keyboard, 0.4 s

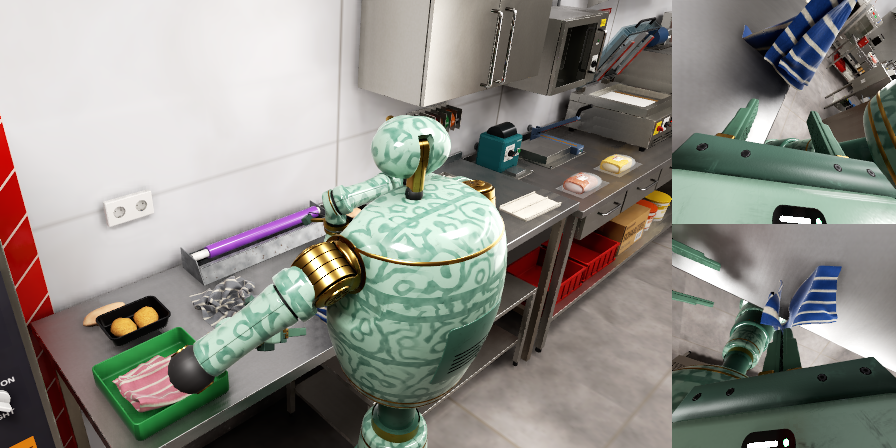R 15 863 1320, -3 100 4, 14 -3 99, 1. L -95 999 1202, 66 43 62, 75 -41 -52, 69. Base. Camera 1105, 1 48 88, 100 -3 0

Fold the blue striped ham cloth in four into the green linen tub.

R> a1 r3 w5 i1 q12 l1 x1
